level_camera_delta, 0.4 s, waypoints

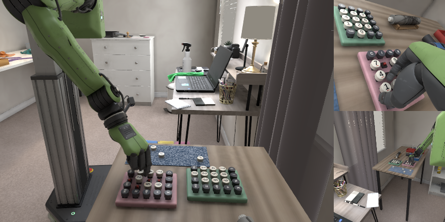R -71 393 546, 9 100 4, 67 -3 -74, 15, tips 16 26 125, 16 67 126, 6 44 67, -10 41 60. Base. Camera 434, 0 37 93, 100 -1 0

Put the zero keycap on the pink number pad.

R497485528483497507501t499499500i499500500m500500503r500499505 B500500500
